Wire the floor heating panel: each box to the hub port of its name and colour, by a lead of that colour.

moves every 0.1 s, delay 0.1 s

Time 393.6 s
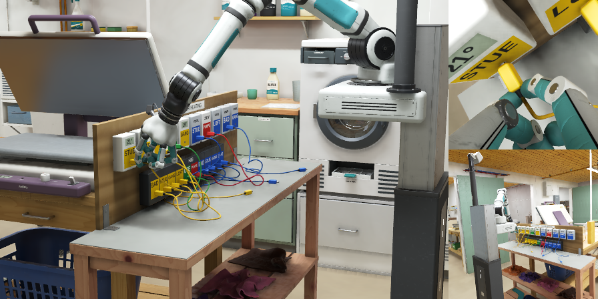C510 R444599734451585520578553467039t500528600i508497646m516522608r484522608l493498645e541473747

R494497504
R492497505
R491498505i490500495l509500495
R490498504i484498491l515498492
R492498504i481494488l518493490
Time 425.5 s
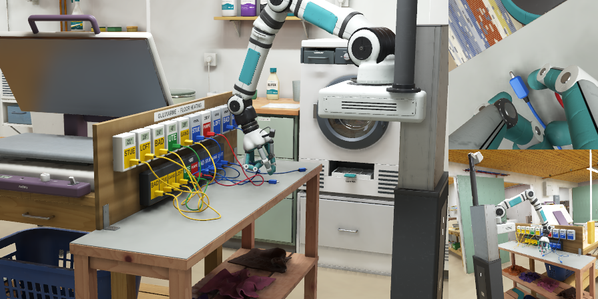C510 R538630854541591488413542526039t500528600i519494647m516522608r484522608l481494647e550485828

R501501500
hold
hold
hold
R500501499
hold
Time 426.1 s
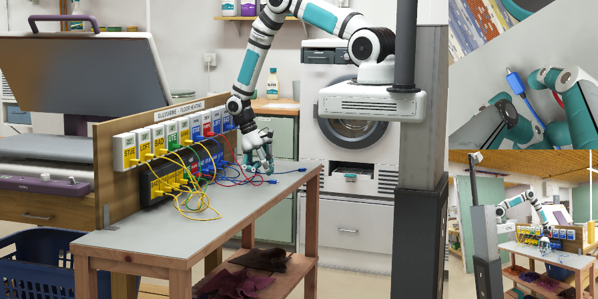C510 R537630854540591488413542526039t500528600i519494647m516522608r484522608l481494647e549485828

hold
hold
R503505505500501500500
R505510509500502500500
R505515509500503500500
R503517505
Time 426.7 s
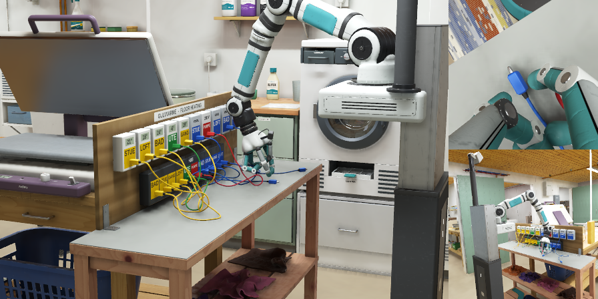C510 R538632856540591488413542527039t500528601i519494647m516522608r484522608l481494647e549487830

R502516502
R501512500
R501507500
hold
hold
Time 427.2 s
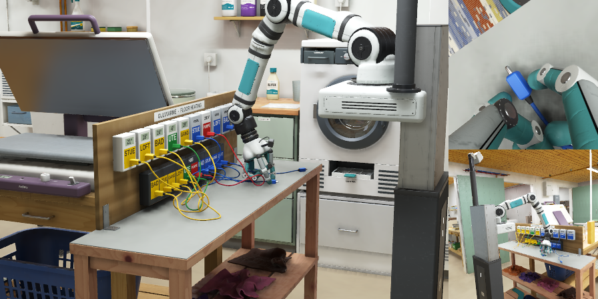C510 R539639858540591487414542528039t500528600i519494647m516522608r484522608l481494647e549493832

Ri502499500l508502500
R501501500500501500500l516505491
Ri490503498l505501497
Ri484505491l508503499
Ri495502500l514505490
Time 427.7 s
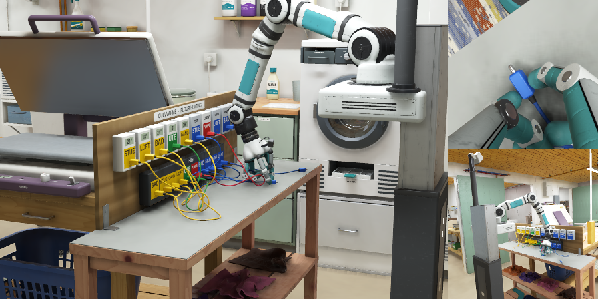C510 R539639858540591486414542529039t500528601i519493647m516522608r484522608l491497642e549493832

Ri485505492
Ri484505490
Ri483505490l511499492
Rl510497493
hold
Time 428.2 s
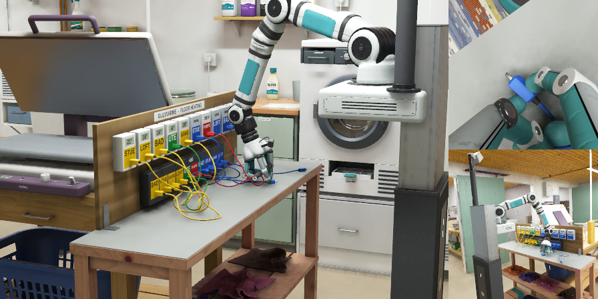C510 R539639858540591486414542529039t500528600i516495646m516522608r484522608l492502641e549493832

Ri485505491l511496494
Ri485506491
Ri503499499l493497501
Ri508497500l492498500
Ri508497500l492499500
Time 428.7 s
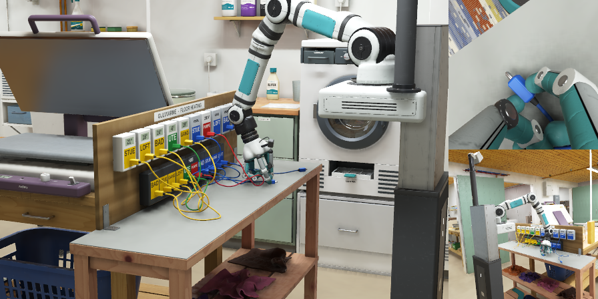C510 R539639858540591486414542529039t500528600i516496646m516522608r484522608l491501641e549493832

Rl492498500
Ri500500501l492495504
Ri497500501l496495505
Ri496501501l501497503
Rl502498502
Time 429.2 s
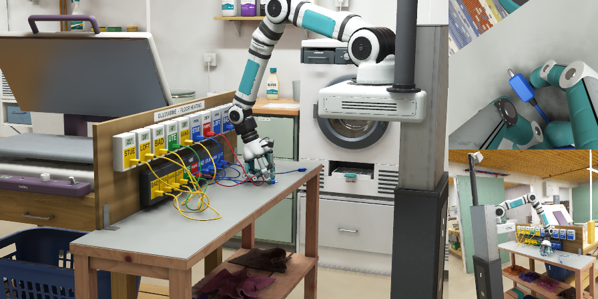C510 R539639858540591487414542529039t500528600i522493647m516522608r484522608l479496644e549493832

hold
Ri497501499
hold
Ri498501498
Ri500500499
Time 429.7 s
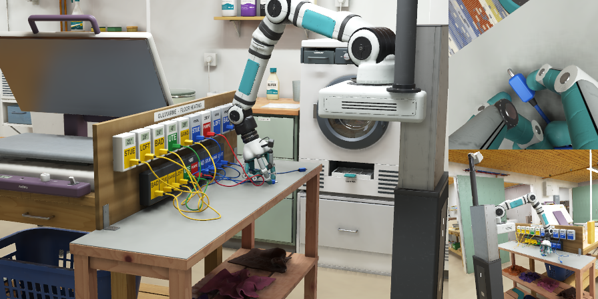C510 R539639858540591486414542529039t500528600i518494646m516522608r484522608l481494646e549493832

Ri501500500
R500501499500498500500
R497501498500494500500i501500501
R496502497500491500500
R497502498i501500501
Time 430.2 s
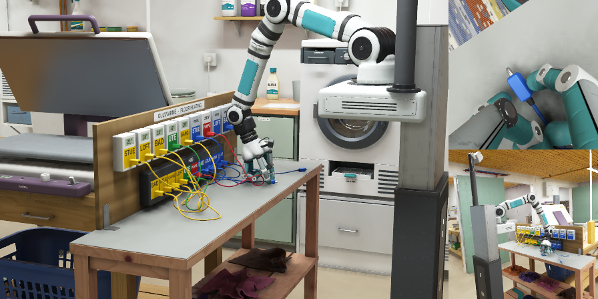C510 R538639857541591489413542524039t500528601i518494646m516522608r484522608l481493646e548493832

Ri502500501l500501501
Ri504500502l500502501
Ri506501502l499503501
Ri493504500l507505500
Ri488505496l516507491
Rl515507490
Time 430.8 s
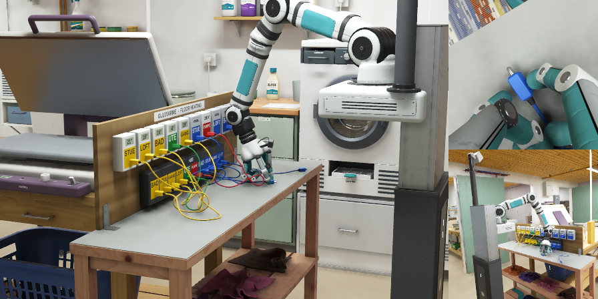C510 R537639857541591490412542521039t500528600i519493647m516522608r484522608l482493647e547493831

R501502500l510504492
Ri493504496l507500496
Rl506498497
Ri493505496
Rl506498497
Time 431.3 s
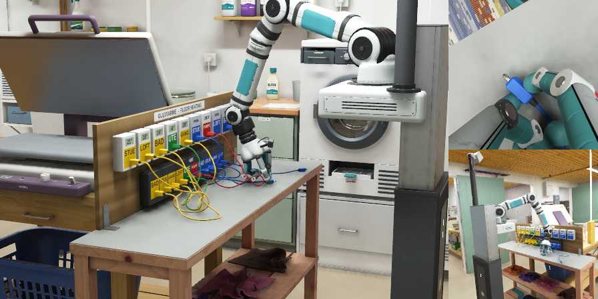C510 R537639857541590490412543521039t500528601i514495646m516522608r484522608l489498643e547493831

hold
Ri493506496
hold
Rl505500497
Rl505499498
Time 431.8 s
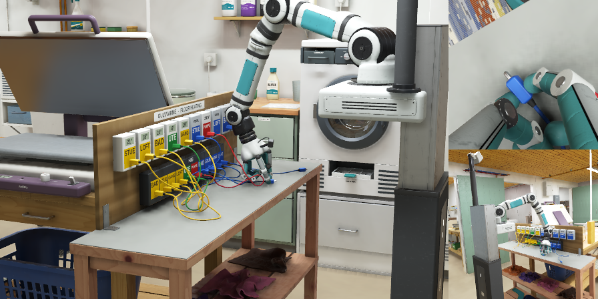C510 R537639857541590490412543521039t500528600i515495646m516522608r484522608l489497643e547493831

Ri507498500l492498500
Ri508498500
Ri508498500l492498500
Ri509497501l492498499
Ri506498502l494498499
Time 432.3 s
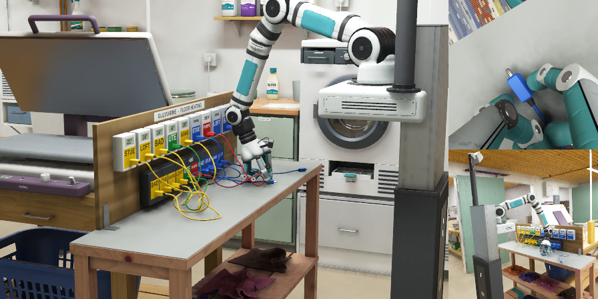C510 R537639857541591490412542521039t500528600i520494646m516522608r484522608l482495643e547493831

Ri502499502l497499499
Ri494502501
Ri492503500
Ri492503500
Ri491504498
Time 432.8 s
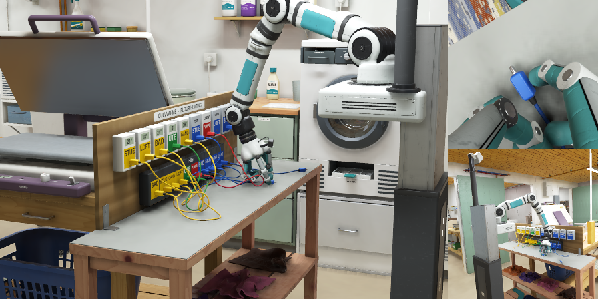C510 R537639857541591490412542521039t500528600i521492648m516522608r484522608l477493642e547493831

Ri491506497
Ri494506496
Ri500505497
Ri509502500
R500501500500497501500i509500500
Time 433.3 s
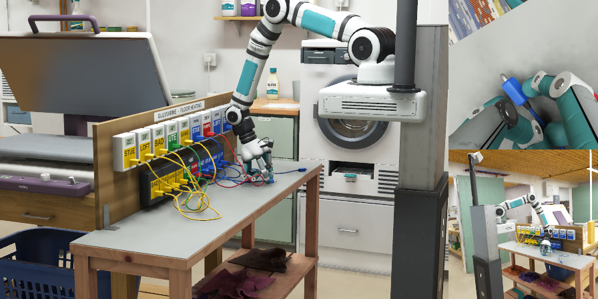C510 R537639857541591490412542521039t500528600i511497644m516522608r484522608l477493642e547493831

R498502500501492501500i510496502
R498502500501490500500i512492504
R499501500i510490506
Ri503492504
Ri495498502
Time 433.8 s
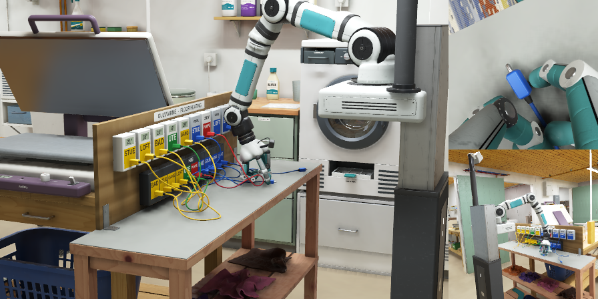C510 R536639858542591495410542512039t500528600i523491647m516522608r484522608l477493642e546493829

Ri492504500
Ri502504499l508502501
R501502500i497506498
Ri488509495l509502500
Ri485512491l511503496
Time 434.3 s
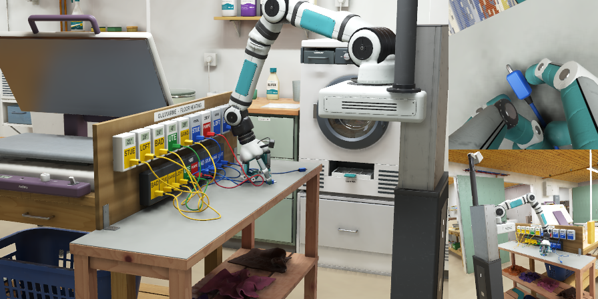C510 R537639858542591495410542512039t500528600i521489648m516522608r484522608l482495643e546493829

Ri486514491l512504495
Ri487513489l512504494
Ri487511489l512502494
Ri486508489
Ri486505491
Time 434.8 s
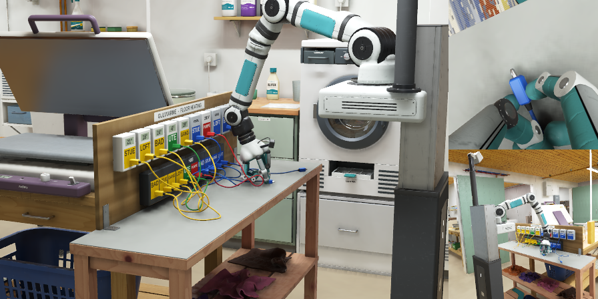C510 R537639858542591495410542512039t500528601i513501643m516522608r484522608l488499642e546493829

Ri487503492
Ri487502492
Rl511501494
hold
R502499499
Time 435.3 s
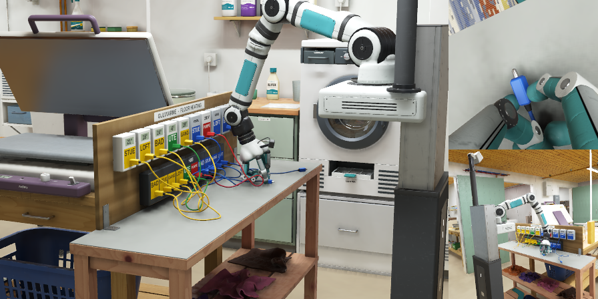C510 R537639858542591495410542512039t500528600i513502642m516522608r484522608l487499642e546493829

R507494497
R512490496
R515490494
R514494494
R508498497
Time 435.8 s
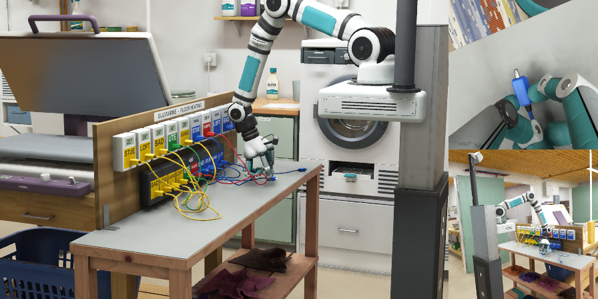C510 R540636856541591495410542513039t500528601i513503642m516522608r484522608l488499642e548488829

hold
hold
hold
Ri484497492l514501493
hold
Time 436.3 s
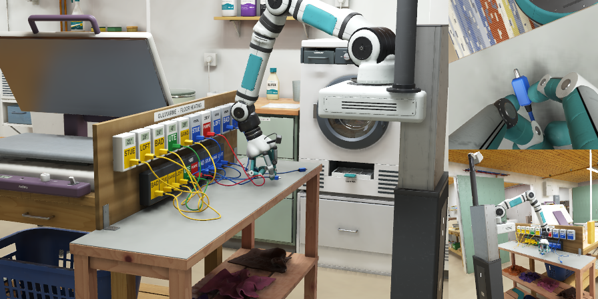C510 R542635855542591495410542513039t500528600i513503642m516522608r484522608l488499642e549487829

Ri483497491
Ri483500490
Ri484502489l515500491
hold
Ri484503489l515499491
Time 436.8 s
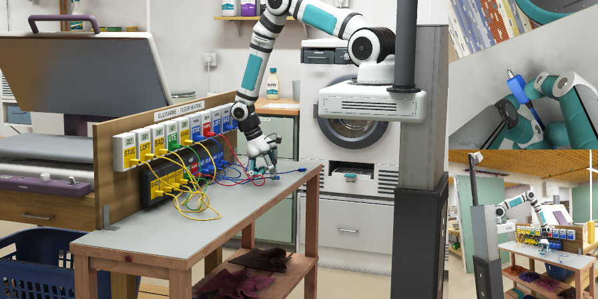C510 R542635855542591495410542513039t500528600i512499643m516522608r484522608l487499643e549487829

hold
hold
R510498499500503500500
R520496499500506500500
R529493501500509500500
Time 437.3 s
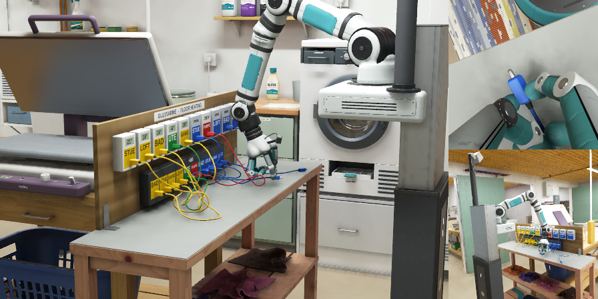C510 R544635855542591494410542514039t500528600i512500643m516522608r484522608l487499643e550486829

R535491502500512500500
R537489504500516500500
R535489507500518500500
R529489510499519500500
R522489513499519500500
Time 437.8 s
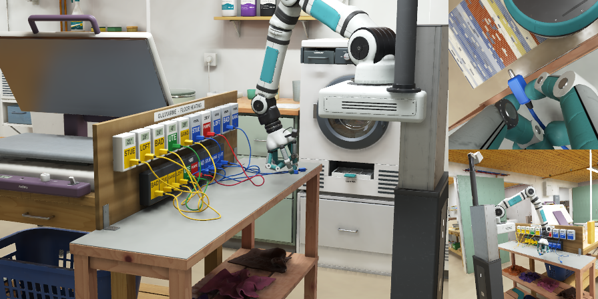C510 R561629857539591484416542535039t500528600i512500643m516522608r484522608l488499643e561480835

R516489516500519500500
R511489517500519499500
R508490518500519499500
R505490519500518500500
R502490519500518500500
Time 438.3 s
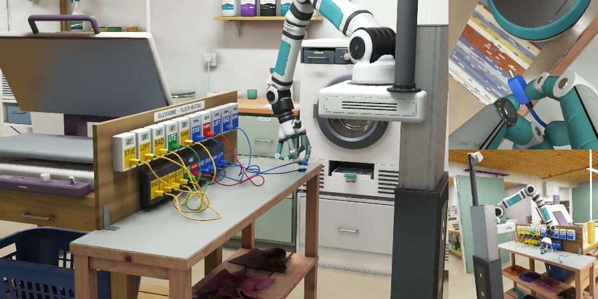C510 R568623865531591471434542562039t500528600i512500643m516522608r484522608l488499643e572477841

R500489520500519500500
R499490520500519500500
R498489521500519500500
R497489521500519500500
R497488520500519500500
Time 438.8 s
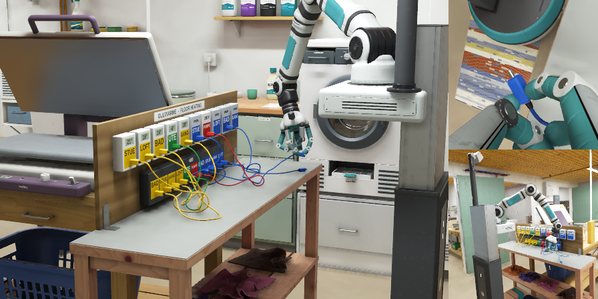C510 R568617876519590462459543581039t500528600i512500643m516522608r484522608l488499643e579478845

R497488519500519500500
R497487519500519500500
R496487518500519501500
R495487517500519501500
R495487516500518500500
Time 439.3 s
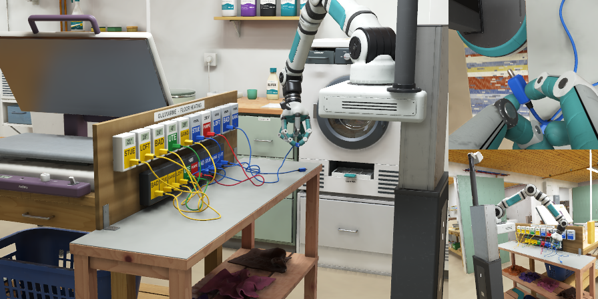C510 R565610887505590457490543590039t500528601i512500643m516522608r484522608l488499643e584479848

R495487515500519500500
R494489514500519500500
R493490513500519500500
R492491513500519501500
R492492512500519501500
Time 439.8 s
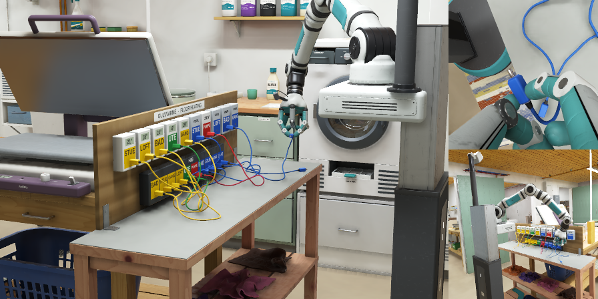C510 R561604895490590458521543588039t500528600i512500643m516522608r484522608l488499643e588479849

R491494511500519500500
R490495510500519500500
R490495509500519501500
R489495508500519501500
R488495507500519501500
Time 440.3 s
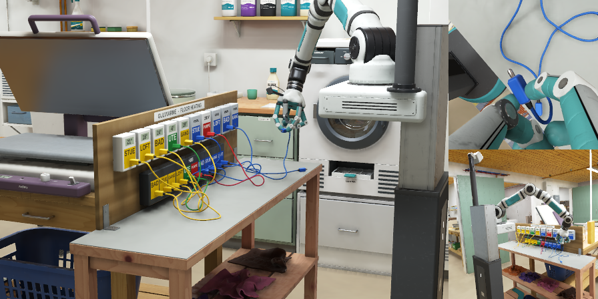C510 R556600902475590464550544575039t500528601i512500643m516522608r484522608l488499643e590479849

R487496507500518500500
R487497507500518500500
R486497506500519500500
R486497505501519501500
R485497505501519501500
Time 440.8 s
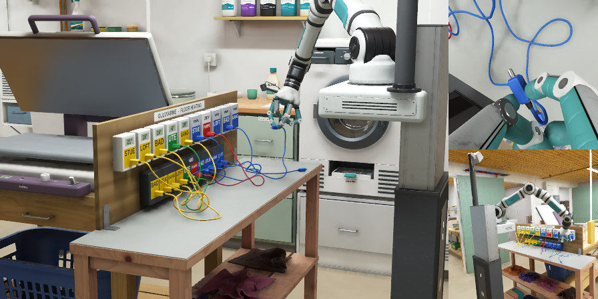C510 R548598907464590474573544553039t500528600i512500643m516522608r484522608l488499643e590477848

R484498505500519500500
R483499505500519500500
R482499505500519501500
R482499505500519501500
R482499504500519500500
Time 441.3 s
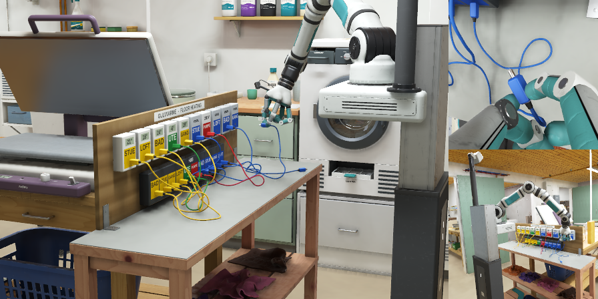C510 R539597910457589488586545524039t500528600i512500643m516522608r484522608l488499643e588474845

R481499504501519500500
R481499505501519500500
R480499505500519500500
R480499505500519501500
R480500504501518501500
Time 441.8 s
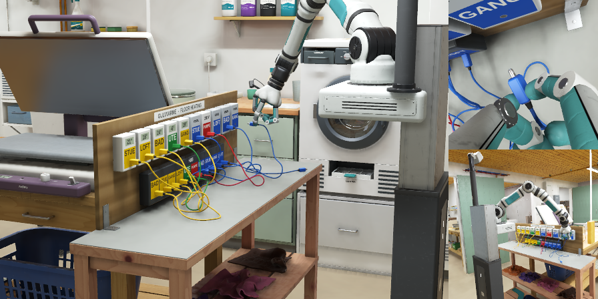C510 R528597914456590504589545493039t500528600i512500643m516522608r484522608l488499643e583472842

R483500504501515500500
R486499503500512500500
R492500501500507500500
hold
R501500499
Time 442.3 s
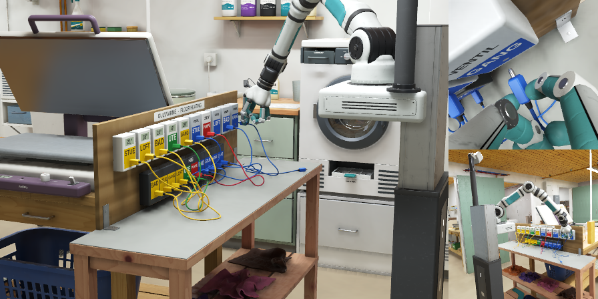C510 R520597917458589515584545471039t500528600i512500643m516522608r484522608l488499643e578472840

hold
hold
hold
hold
R501500498
hold
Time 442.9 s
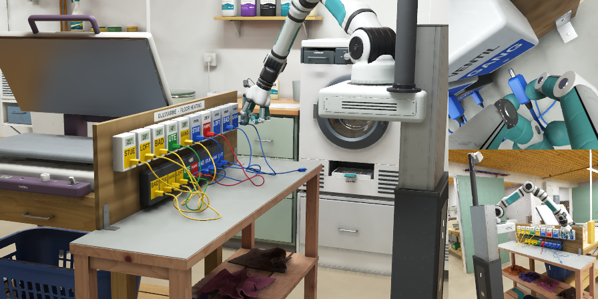C510 R520596917458589515584545471039t500528601i512500643m516522608r484522608l488499643e578472840

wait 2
R499503500500498500500
R497505502500496500500
R495504502500496499500
R495501502
R495499501
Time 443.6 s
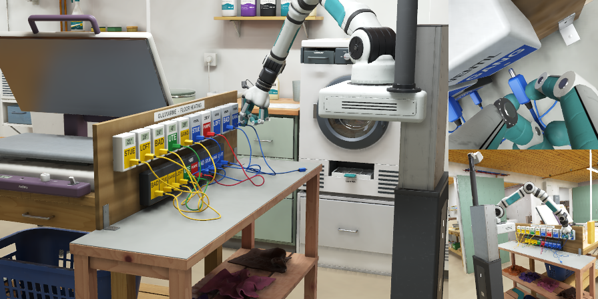C510 R519598917458590513586544474039t500528600i512500643m516522608r484522608l488499643e577474841

R495499501
R494499501
R493499502500500501500
R493499502
R493499502
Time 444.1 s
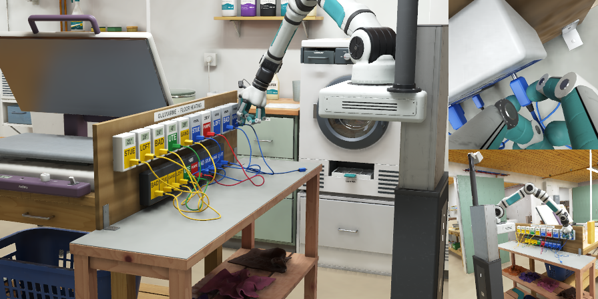C510 R516597918458590513586544475039t500528600i512502642m516522608r484522608l489500642e576475841

hold
hold
hold
hold
Ri508496500l492498500
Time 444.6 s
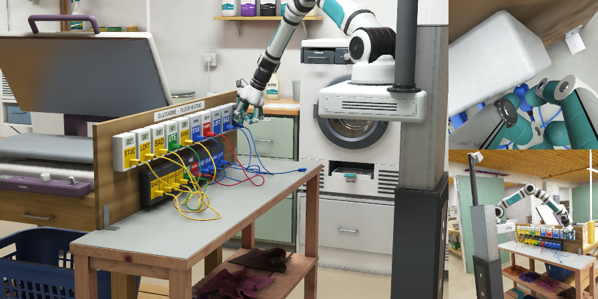C510 R514597919457590512586544475039t500528600i509505640m516522608r484522608l489498643e575476842

Ri507496500
Ri507495500l492499500
Ri511494504l490497501
Ri507494506l496498503
Ri502496504l500498503
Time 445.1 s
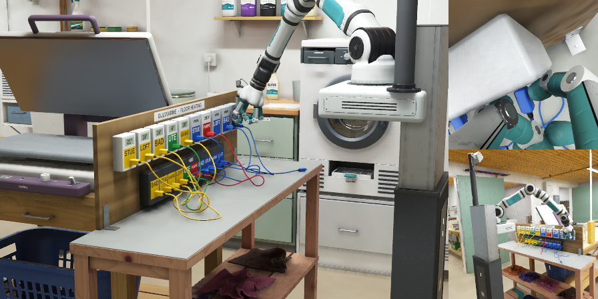C510 R514597919457590513586545475039t500528600i517499640m516522608r484522608l480496642e575476842

Ri497497502l503500502
Ri494496501l502500501
Ri493495501l501500501
Ri494494501
Ri499493502
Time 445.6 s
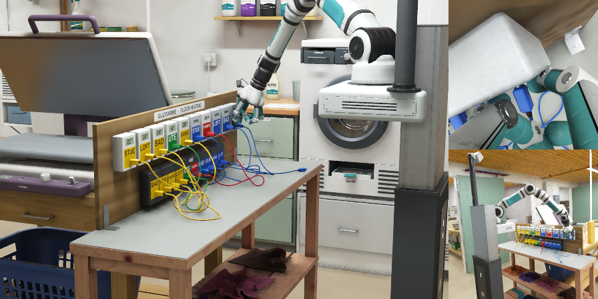C510 R514597919457589513586545474039t500528601i517495645m516522608r484522608l480494646e575476842

Ri505494503
R500501498500500500500i510495502
R504503495500503500500i509497500
R509506491500506499500i509499499
R511508489500506499500i506502499
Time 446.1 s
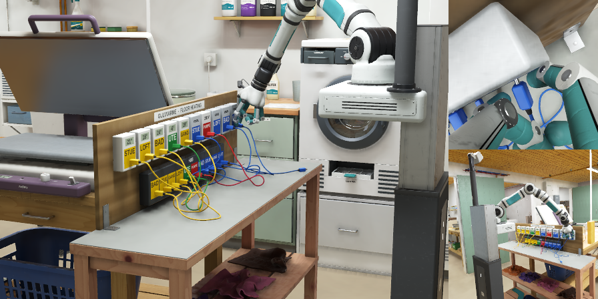C510 R515598918458590514585545472039t500528600i522491646m516522608r484522608l480494646e576475841

R511507490500505500500i499502500
R507503494501504500500i496501501
R503501497
R501501498500500500500i497500500
R501501499i498500500
